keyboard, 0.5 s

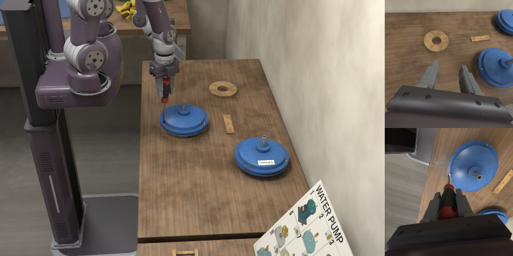R -80 880 1353, 0 100 -6, 81 3 58, 33. L -36 910 1657, 70 69 -19, -26 0 -97, 48. Base. Camera 1080, 1 61 79, 100 -2 0

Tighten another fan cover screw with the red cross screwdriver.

R> d5 w7 q62 x32
